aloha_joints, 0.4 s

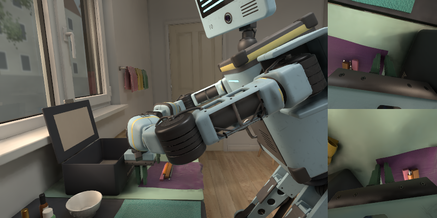R joints 92 25 -84 90 68 -86 -17, 503 -102 13, 0 0 -100, -99 15 0, 12. L joints 93 22 -84 84 69 -85 -30, 525 97 13, 0 0 -100, 100 -3 0, 13. Torso joints 410. Base. Camera 332 792 389, 13 -98 -14, -99 -13 -5
[1.625, 0.392, -1.466, 1.473, 1.203, -1.484, -0.526, 0.12, 1.604, 0.438, -1.464, 1.576, 1.188, -1.500, -0.289, 0.11, 0.410, 0.000, 0.000, 0.000]

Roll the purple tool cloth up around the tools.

[1.622, 0.389, -1.466, 1.462, 1.205, -1.480, -0.533, 0.05, 1.603, 0.436, -1.464, 1.561, 1.186, -1.493, -0.301, 0.05, 0.409, 0.000, 0.000, 0.000]
